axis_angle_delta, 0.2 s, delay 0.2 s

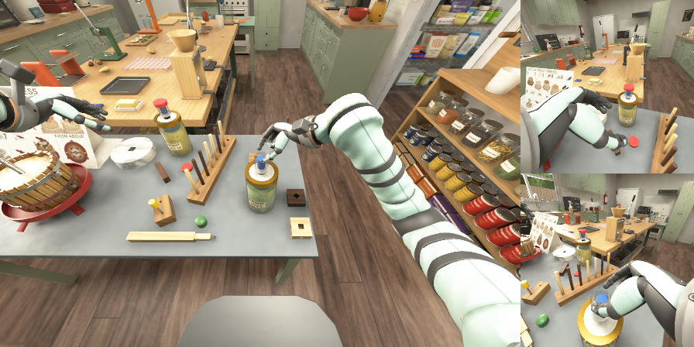R 465 -6 243, -17 62 -76, 97 26 0, 19, tips 13 18 104, 13 61 105, 6 37 59. L 490 352 316, 41 -49 -77, -77 -64 0, 51, tips 13 -7 104, 20 -71 106, 5 -71 106. Base. Head 0 42. Camera 153 1 541, 63 0 -77, 0 -100 0

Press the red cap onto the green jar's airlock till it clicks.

right position: 0.0 0.1 2.1; gripper: 1.9; thumb: 0.0 0.0 0.0; index: 0.0 0.0 0.0; middle: 0.0 0.0 0.3
left position: 0.0 0.0 0.0; gripper: 5.2; thumb: 0.0 0.0 0.0; index: 0.0 0.0 0.0; middle: 0.0 -0.1 0.0
base: 0.0 0.0 0.0
head: -0.1 0.0
